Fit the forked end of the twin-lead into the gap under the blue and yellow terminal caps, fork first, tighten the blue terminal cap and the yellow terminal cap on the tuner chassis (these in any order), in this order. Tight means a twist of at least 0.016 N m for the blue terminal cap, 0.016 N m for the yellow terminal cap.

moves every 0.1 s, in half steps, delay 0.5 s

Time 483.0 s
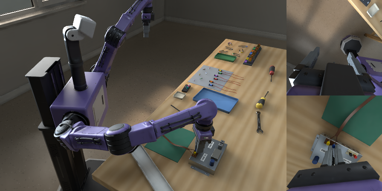C533 R556684427500600500490500600009e478639398 L501620607500600500491500400094e461601543

R500500503500450500500
R497498506500414500500
R494498509500386500500
R492498509500370500500
R492500509500364500500
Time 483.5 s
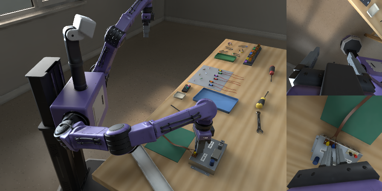C533 R556684427500600500492500600015e478639398 L501620607500600500491500400094e461601543

R490500504500364500500
R492500503500366500500
R492500500500378500500
R493500499500398500500
R493500499500430500500
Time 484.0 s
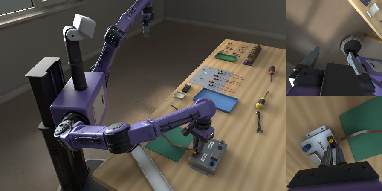C533 R555684429500600500423500564015e478638398 L501620608500600500491500400094e461601543

R496500499500464500500
R500500500500488500493
hold
R500500500
hold
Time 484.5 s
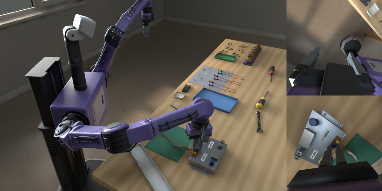C533 R553684429500600500404500474015e476636397 L501620608500600500491500400094e461601543

R501500501500516500500
R504500501500540500497
R504500501500572500507
R507500501500600500500
R508500500500618500500
R508500497500628500500
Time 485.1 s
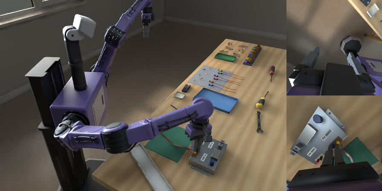C533 R553684429500600500407500464009e476636396 L501620608500600500491500400094e461601543

R507500496500630500500
R507500493500628500500
R506500494500618500500
R503500494500604500500
R501500496500582500500
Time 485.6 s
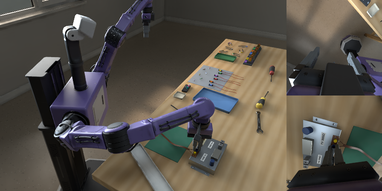C533 R554684429500600500403500523009e477637397 L501620607500600500491500400094e461601543

R500500497500556500500e500510494
R499500499500532500500
hold
R499500501500504500510
R499500501500500500506
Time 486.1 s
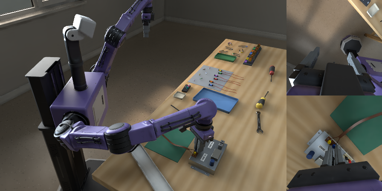C533 R556684428500600500465500594009e478638398 L501620607500600500491500400094e461601543

R500498500
hold
R500500500500482500500
R499500504500452500500
R497500506500416500500
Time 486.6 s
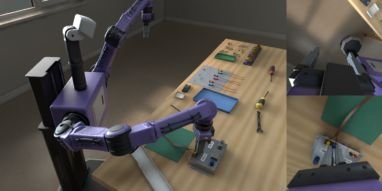C533 R556684427500600500492500600019e478639397 L501620607500600500491500400094e461601543

R496498507500386500500
R494500509500370500500
R493500507500364500500
R490500507500364500500
R489498503500366500500
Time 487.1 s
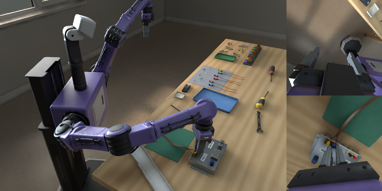C533 R556684427500600500480500598015e478639397 L501620607500600500491500400094e461601543

R489500500500378500500
R493500499500398500500
R496500499500430500500
R497500500500464500500
R499500499500488500493
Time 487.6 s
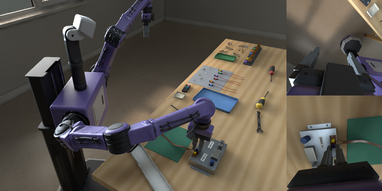C533 R555684429500600500407500536015e477637397 L501620608500600500491500400094e461601543

hold
hold
hold
R501500499500516500497
R503500500500542500507
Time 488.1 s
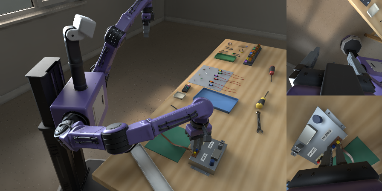C533 R553684429500600500406500465015e476636396 L501620608500600500491500400094e461601543

R506500500500572500500
R508500500500600500500
R510500498500618500500
R508500497500628500500
R508498494500628500500
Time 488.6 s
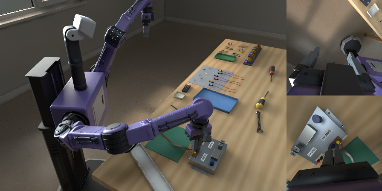C533 R553684429500600500405500470009e476636396 L501620608500600500491500400094e461601543

R507498493500628500500
R504498493500618500500
R501498493500604500500
R500498494500582500500
R499498496500556500500
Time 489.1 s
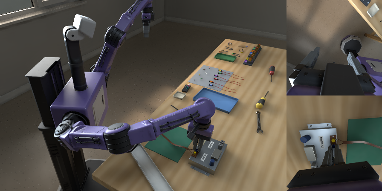C533 R555684429500600500415500552009e477638397 L501620608500600500491500400094e461601543

R499498499500532500500
R499498499500514500500
hold
R499498501
hold
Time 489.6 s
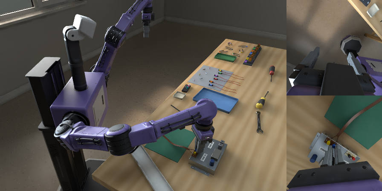C533 R556684427500600500482500598009e478639397 L501620607500600500491500400094e461601543

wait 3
R497498503
hold
hold
R497498503500500500510
R497498503501500501506
hold
hold
R500500500500496500500
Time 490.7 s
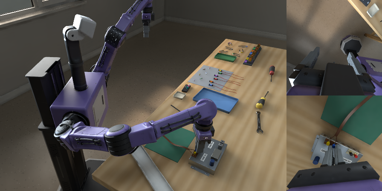C533 R556684427500600500492500600009e478639397 L501620607500600500491500400094e461601543

R499500501500468500500
R497498506500434500500
R496500507500398500500
R496500507499378499500
R493500507499366499500
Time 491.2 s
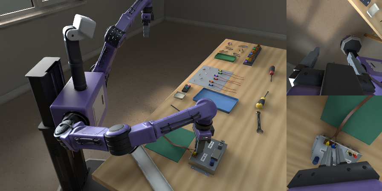C533 R556684427500600501491499600015e478639397 L501620608500600500491500400094e461601543

R492498506500364500500
R490498504500364500500
R490500502500370500500
R492500500500388500500
R493500499500412500500
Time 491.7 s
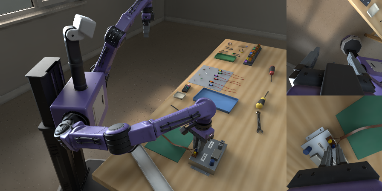C533 R555684429500600500431500572015e478638398 L501620608500600500491500400094e461601543

R496500499500448500500
R497500500500478500492
hold
R500500500
hold
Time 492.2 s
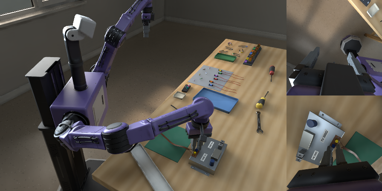C533 R553684429500600500402500480015e476636397 L501620607500600500491500400094e461601543

R500500500500504500500
R501500501500526500497
R504500501500552500504
R506500500500582500500
R507500498500602500500
R508500497500616500500
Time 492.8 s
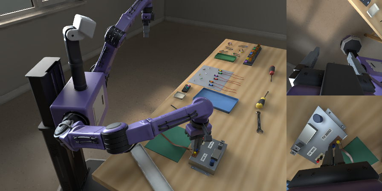C533 R553684429500600500406500465009e476636396 L501620608500600500491500400094e461601543

R507500496500622500500
R506500494500622500500
R503500494500618500500
R503500494500606500500
R500500494501590501500
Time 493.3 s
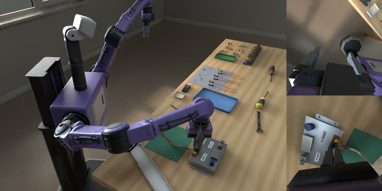C533 R554684429500600500401500510009e477637397 L501621608500600500491500400094e461601543

R499500499501564501500
R499500499500542500500
R499500501500520500500
R499500501500508500500
hold
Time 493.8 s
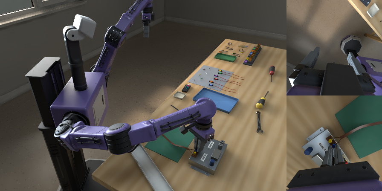C533 R556684428501600500450500587009e478638398 L501620607500600500491500400094e461601543

hold
R499500501500512500500
R499500501500522500500
R499500501501520501500
hold
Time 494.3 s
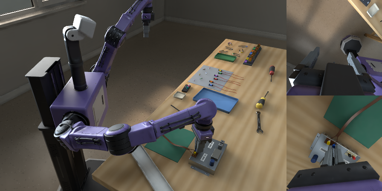C533 R556684427500600500481500598009e478639397 L501620607500600500491500400094e461601543

hold
R500500503500500500500
hold
hold
R500500503500500500510
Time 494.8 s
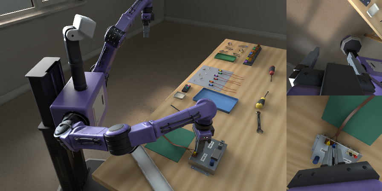C533 R556684427500600500491500600009e478639397 L501620607500600500491500400094e461601543

R500500503500498500507
hold
hold
R499492499
R499478499
R497458500500500497506
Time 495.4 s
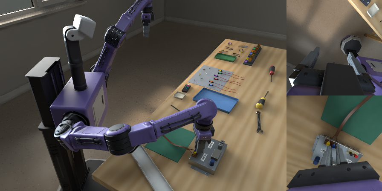C533 R556684427500600500492500600019e478639398 L501620607500600500491500400094e461601543

R493442502500496494500
R483438500498490490521
R469440501495482482500
R460442501494478475523
R455440501495474470500
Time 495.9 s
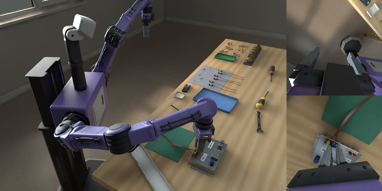C533 R556682427500600500492500600017e478638398 L501620607500600500491500400094e461601543

R455442501495474470517
R459448502495476473500
R466456501495480479511
R473464502497482483500
R480474503497488489500
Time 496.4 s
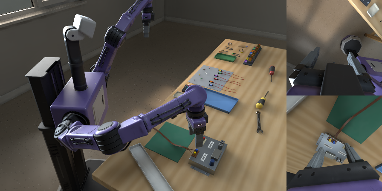C533 R550668427514599498480505598066e471632393 L501620608500600500491500400094e461601543

R490486502
hold
hold
hold
hold
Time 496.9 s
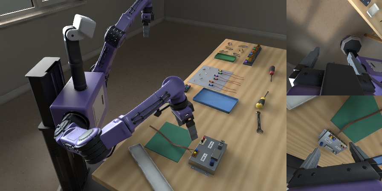C533 R542657428533594499465513593094e459630382 L501620608500600500491500400094e461601543

hold
hold
R500502497
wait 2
R500500500
hold
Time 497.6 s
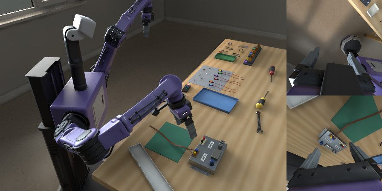C533 R541656428534594499464514592094e458630381 L501620608500600500491500400094e461601543

hold
hold
hold
hold
hold
hold
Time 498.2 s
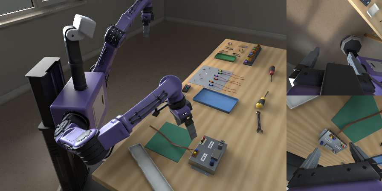C533 R541656427534594499464514592094e458630381 L501620607500600500491500400094e461601543

hold
hold
hold
hold
hold
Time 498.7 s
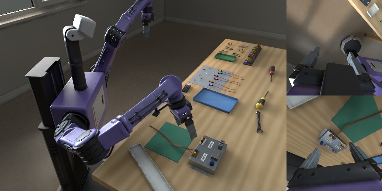C533 R541656428534594499464514592094e458630381 L501620607500600500491500400094e461601543

done
